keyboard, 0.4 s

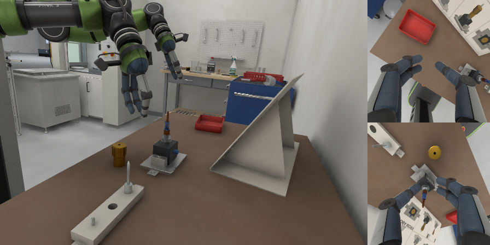R -99 140 534, 14 99 4, -57 5 82, 31, tips 0 -26 145, 12 23 147, -12 23 147. L -14 77 837, 42 91 0, 17 -7 -98, 25, tips 0 22 145, 12 -21 146, -12 -21 146. Base. Camera 296, 3 30 95, 100 -8 0

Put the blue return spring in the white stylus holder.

R> d56 r1 w15 k2 j8 x9 thumb 0 3 -1 index 0 -2 -1 middle 0 -2 -1 L> d1
